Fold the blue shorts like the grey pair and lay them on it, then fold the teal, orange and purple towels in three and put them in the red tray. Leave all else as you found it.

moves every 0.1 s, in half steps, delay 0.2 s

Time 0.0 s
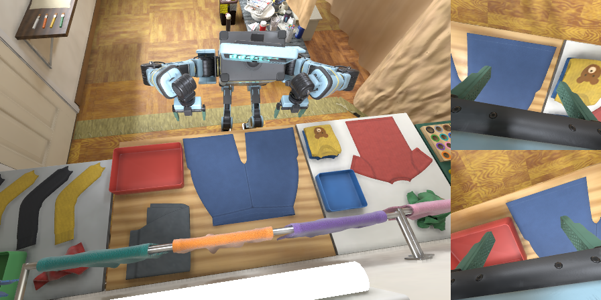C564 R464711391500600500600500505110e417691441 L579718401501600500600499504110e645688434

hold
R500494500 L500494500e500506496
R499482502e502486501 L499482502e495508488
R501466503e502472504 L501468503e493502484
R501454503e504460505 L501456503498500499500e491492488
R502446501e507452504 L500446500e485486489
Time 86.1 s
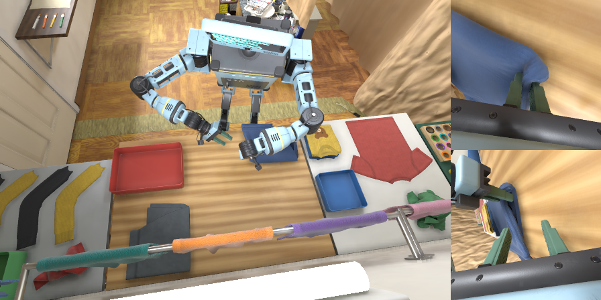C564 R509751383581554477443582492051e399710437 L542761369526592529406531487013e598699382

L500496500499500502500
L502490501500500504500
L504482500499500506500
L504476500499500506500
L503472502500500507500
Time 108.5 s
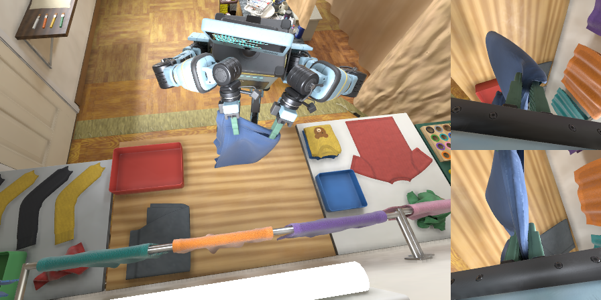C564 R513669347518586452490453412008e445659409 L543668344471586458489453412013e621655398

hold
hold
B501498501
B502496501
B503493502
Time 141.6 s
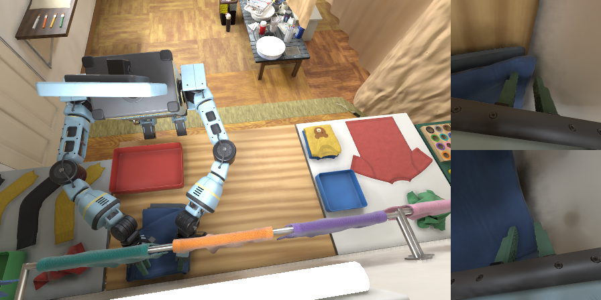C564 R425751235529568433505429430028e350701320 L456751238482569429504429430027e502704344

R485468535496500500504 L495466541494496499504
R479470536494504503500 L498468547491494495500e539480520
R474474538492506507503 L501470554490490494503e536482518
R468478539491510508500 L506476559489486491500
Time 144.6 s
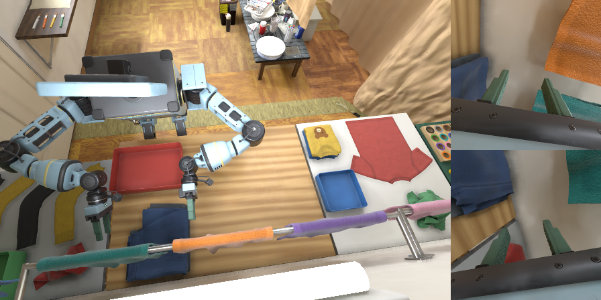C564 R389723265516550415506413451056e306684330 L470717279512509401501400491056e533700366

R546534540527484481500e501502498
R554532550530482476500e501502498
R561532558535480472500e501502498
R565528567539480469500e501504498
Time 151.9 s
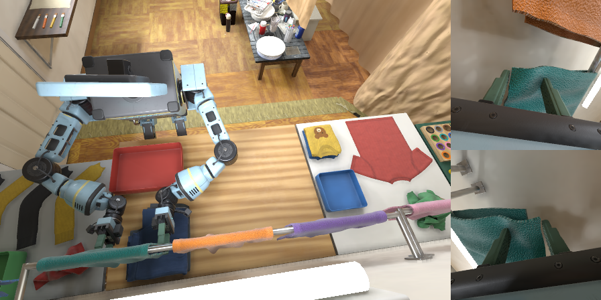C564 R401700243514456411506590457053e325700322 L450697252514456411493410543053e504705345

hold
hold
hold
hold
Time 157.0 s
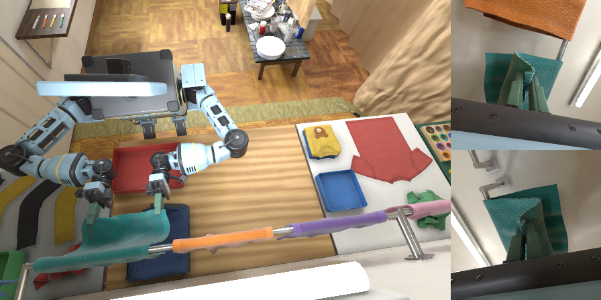C564 R395680270515474405504597474005e311686327 L447679278515474405496404526011e514693350

R497418514510500503500e497466510 L499420513509500501500e499450506
R496420511508500502500e498450515 L500420512508500502500e496452507
R496422507509500501500e499442518 L499420509508500502495e493452508
R498414508509500501500e502446517 L500416507506500501495
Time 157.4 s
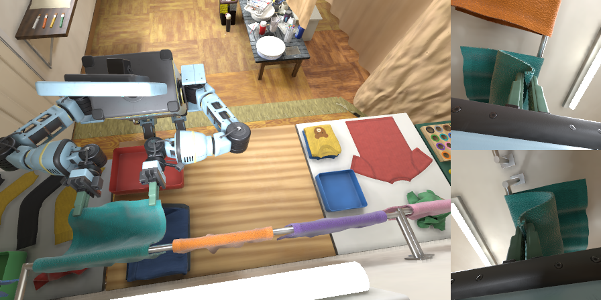C564 R395663273516481403502598482005e309677330 L447663281515481403497402519009e514683351

R499420506509500501500e505456515 L500418504508500502495
R498418503509500501500e507454516 L500416504508500502500
R499418502509500501500e512454516 L501418503509500501500
R500418500510500503500e518466508 L500418500509502501500
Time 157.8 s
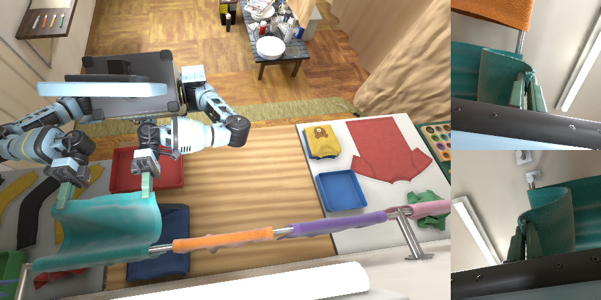C564 R394645274515487402502599487005e309666333 L447645283515487402498401513006e512672353

R502420497510500503500e523478500 L500420496510502503500
R501422494511500502500e531482495 L501420494510500503500
R501426491509500501500e533484494 L501426491509500501500
R501434491509500501500 L503432490509500501500
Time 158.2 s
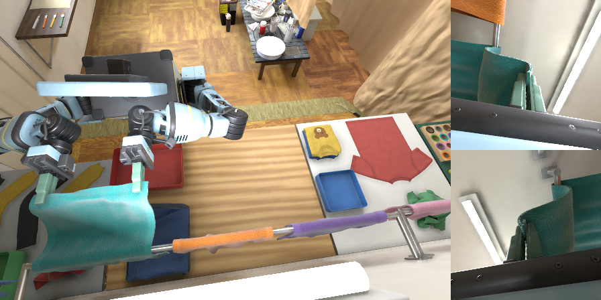C564 R394628274516495401500600495005e313659335 L447628282515494401499400506004e509662354

R501444491509500501500 L502444492508500502500
R501452494506500501500e527482502 L501454494506500501490
R501464494504500500500e525492496 L501466494504500500500
R501476494e522498494 L501474494
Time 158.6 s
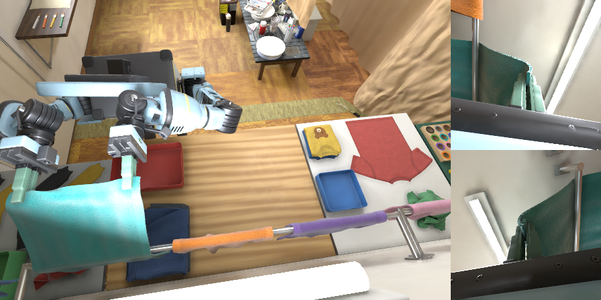C564 R394614272516502401500600502005e319654335 L447614280515501401500400499004e503654356

R500488496502500501500 L499486497502500501500
L500496500
R499498502 L502500501
hold
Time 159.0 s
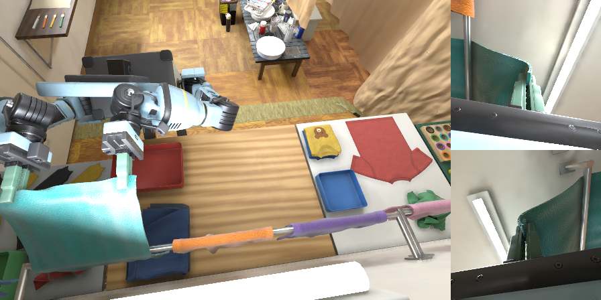C564 R395610271516504401499600504005e324653334 L447610279515503401501400497003e499651356

hold
hold
hold
hold
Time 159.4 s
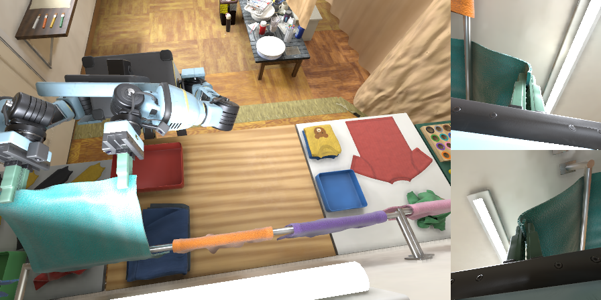C564 R395610271516504401499600504005e324653334 L448610279515503401501400497003e499651356

hold
hold
hold
hold
hold
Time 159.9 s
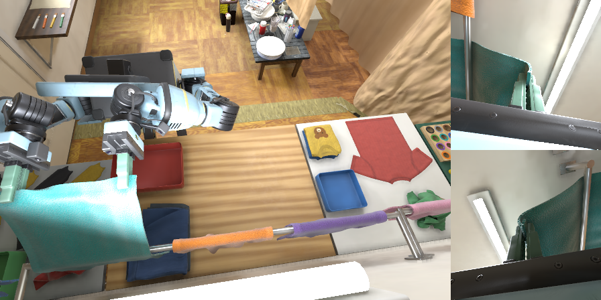C564 R394610271516504401499600504005e324653334 L448610279515503401501400497003e499651356

hold
hold
hold
hold
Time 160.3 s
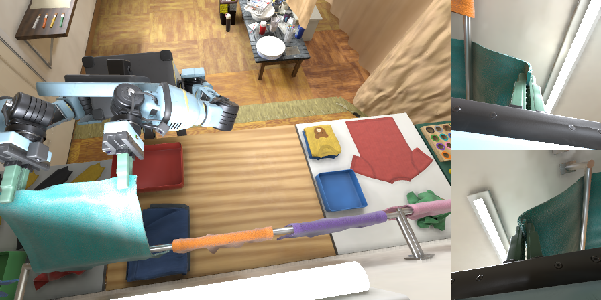C564 R394610271516504401499600504005e324653334 L448610279515503401501400497003e500651356

hold
B495500500
B484500500
B470500499
B458500499
B448500499
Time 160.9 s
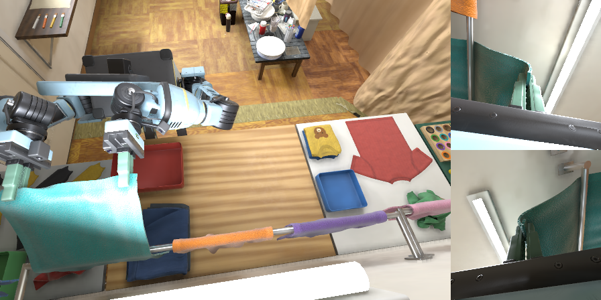C564 R394611274516504401499600504005e323653337 L447611282515504401501400496003e499651359

B441500499
B437500499
B437500499
B439500499
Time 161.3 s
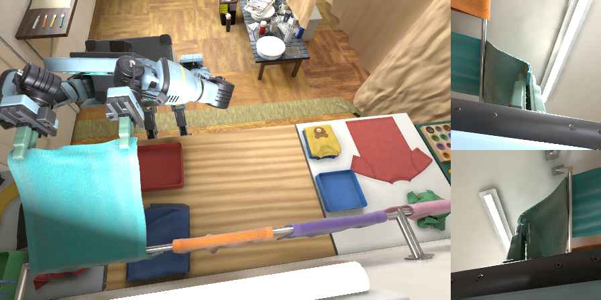C564 R390610298515504401499600504005e320653358 L443610306515503401501400497003e496651380

B445500499
B453500499
B463500499
B476500500
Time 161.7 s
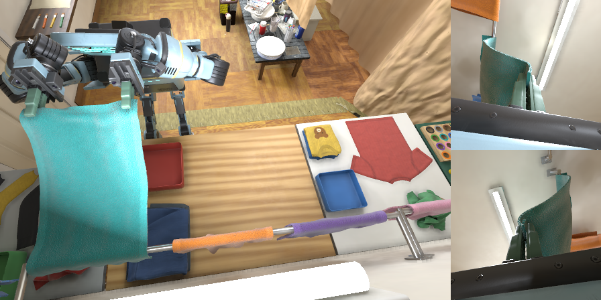C564 R386609324515503401499600503005e316653384 L439609332515503401501400497003e492651405

B489500500
hold
hold
hold
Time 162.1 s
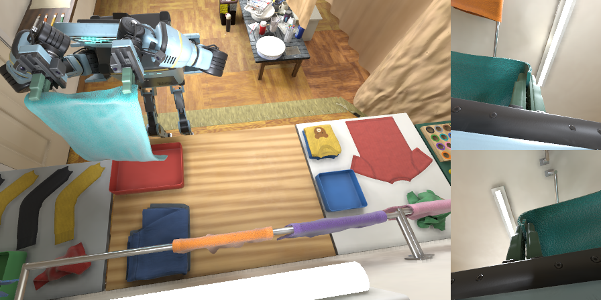C564 R385609333515504401499600503005e314653396 L438609341514503401501400497003e490651417

hold
hold
hold
hold
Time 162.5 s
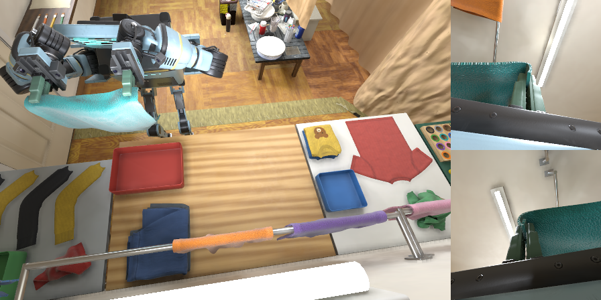C564 R385610332515504401499600504005e314653396 L438610340514503401501400497003e490651416

hold
hold
hold
hold
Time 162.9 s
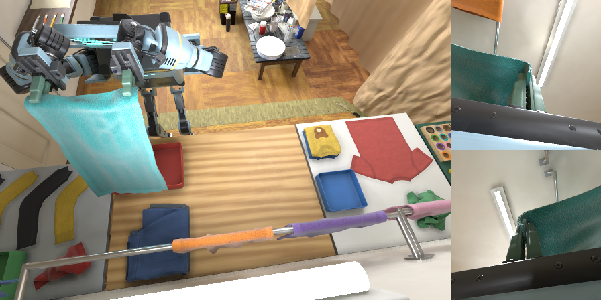C564 R385610332515504401499600504005e314653396 L438610340514503401501400497003e490651417

hold
hold
hold
hold
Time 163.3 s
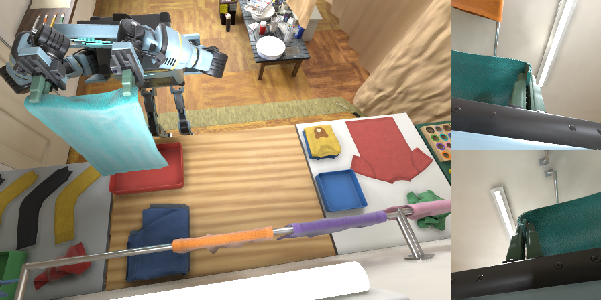C564 R385610332515504401499600504005e314653396 L438610340514503401501400497003e490651417

hold
hold
hold
hold
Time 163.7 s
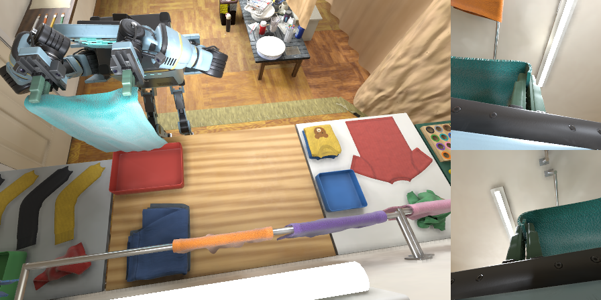C564 R385610332515504401499600504005e314653396 L438610340514503401501400497003e490651417

hold
hold
hold
hold
